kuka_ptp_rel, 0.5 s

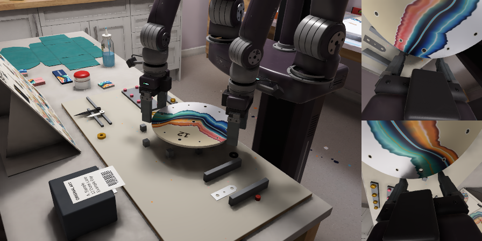R joints -21 32 20 96 -1 31 -98, 443 -43 89, 2 -1 -100, 86 51 2, 81. L joints -5 -1 48 115 -4 18 -49, 311 173 88, -1 2 -100, -85 -53 0, 81. Torso joints 715. Base. Camera 863 685 562, -50 -70 -51, -83 56 3

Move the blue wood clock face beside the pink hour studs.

R: PTP_REL {A1 10.83, A2 -4.92, A3 2.77, A4 6.46, A5 0.54, A6 -4.34, A7 -8.71}
R: GRIP(80.0)
L: PTP_REL {A1 -15.19, A2 2.85, A3 -1.14, A4 -3.47, A5 0.49, A6 1.91, A7 12.01}
L: GRIP(80.0)
